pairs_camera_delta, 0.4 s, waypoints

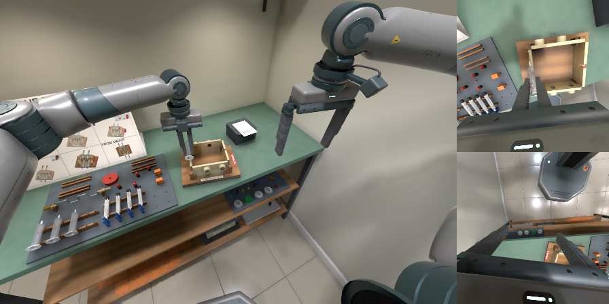R 202 -17 464, 0 73 68, -97 16 -17, 128. L -156 -3 669, -1 74 68, 97 -16 18, 16. Base. Head -13 43. Camera 579, 0 -73 -69

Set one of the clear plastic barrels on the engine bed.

R: position x=+0 y=+0 z=+0 rotation rx=+0.1 ry=+0.0 rz=+0.0 | L: position x=+27 y=-4 z=+27 rotation rx=+0.5 ry=+1.2 rz=+0.5 grip=-15 | base forward=+0 left=+0 turn_left=+0.0
